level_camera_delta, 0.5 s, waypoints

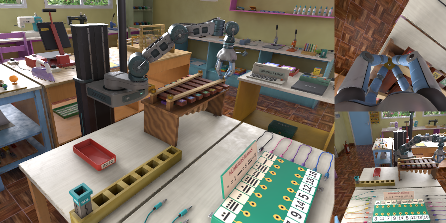R 348 386 1308, 0 100 0, -80 0 -59, 22, tips 0 -21 157, 19 0 156, 0 20 158, -22 0 157. Base. Camera 642, 2 44 90, 100 -5 0

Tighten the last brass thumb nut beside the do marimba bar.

R500500501500502500510t500494500i506500500m500506500r494500500 B500500500
